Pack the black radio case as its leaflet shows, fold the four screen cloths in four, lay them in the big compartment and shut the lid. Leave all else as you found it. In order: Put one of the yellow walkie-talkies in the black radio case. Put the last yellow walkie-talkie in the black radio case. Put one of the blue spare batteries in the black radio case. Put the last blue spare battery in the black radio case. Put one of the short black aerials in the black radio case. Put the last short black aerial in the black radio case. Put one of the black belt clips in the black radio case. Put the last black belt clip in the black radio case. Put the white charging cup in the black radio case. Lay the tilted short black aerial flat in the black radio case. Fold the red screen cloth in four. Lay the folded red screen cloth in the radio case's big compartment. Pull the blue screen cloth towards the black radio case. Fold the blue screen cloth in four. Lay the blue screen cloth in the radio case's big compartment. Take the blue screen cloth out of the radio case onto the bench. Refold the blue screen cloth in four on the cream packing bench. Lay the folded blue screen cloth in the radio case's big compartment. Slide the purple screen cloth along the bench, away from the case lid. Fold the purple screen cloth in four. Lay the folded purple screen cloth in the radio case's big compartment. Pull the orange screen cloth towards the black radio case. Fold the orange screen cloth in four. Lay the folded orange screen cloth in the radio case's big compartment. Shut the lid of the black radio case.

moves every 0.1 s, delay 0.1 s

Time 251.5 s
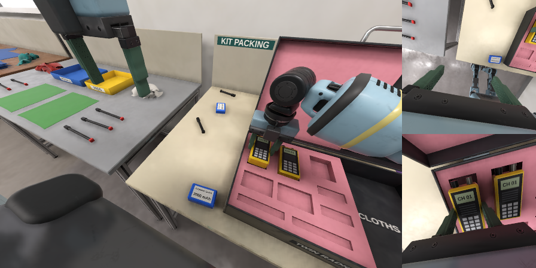C545 R549587318500600499591500459055e596542258 L461530309500600499591499459110e391484278 E525544

hold
hold
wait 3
R500500501
R500501501
R500502500
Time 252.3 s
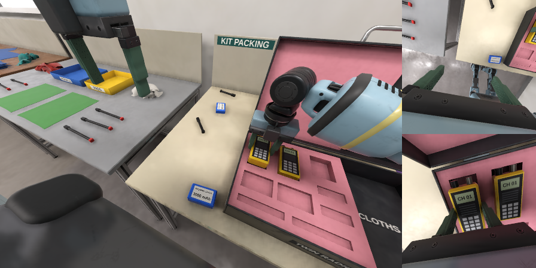C545 R549588319500600500591500459055e596543258 L461530309500600499591499459110e391484278 E525544

R500503500
R501504500
R500504500
R500503500
R500502500
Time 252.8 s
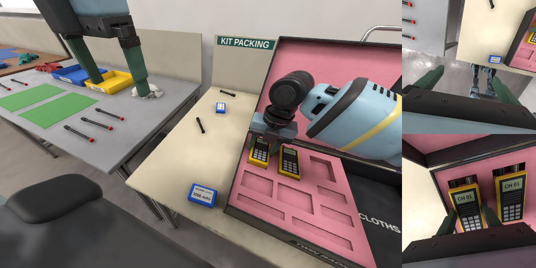C545 R549590319500600500591500459055e597544258 L461530309500600499591499459110e391484278 E525544

R500502500
hold
hold
hold
R500500500500500500510
R500500500500500500508
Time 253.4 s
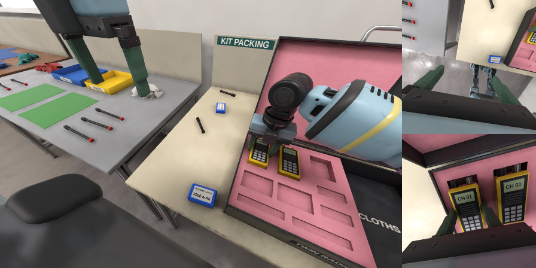C545 R549590319500600500591500459055e597544258 L461530309500600499591499459110e391484278 E525544

hold
hold
hold
hold
R500491500
R499481499
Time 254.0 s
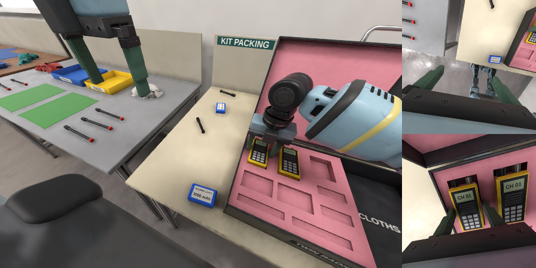C545 R549589319500600500591500459063e597544258 L461530309500600499591499459110e391484278 E525544

R498474499500498500500
R495474498500496500500
R490481495500491500500
R484492493500487500500
R481497492500485500500
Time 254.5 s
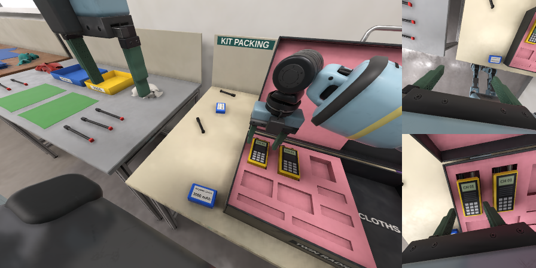C545 R545579317499600500596500471063e595539259 L461530309500600499591499459110e391484278 E525544

R481499492500484500503e493496504
R481499491500483500500
R481499491501484500500
R481499491500484500500
R481498492500484500500
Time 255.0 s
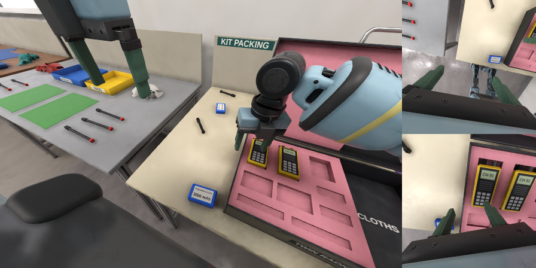C545 R535579312500600500600500501066e591538261 L461531310500600499591500459110e391484279 E525544

R481498492500484500500
R481499492500484500500
R481499492500484500503
R481499492500484500500
R481499492500484500500
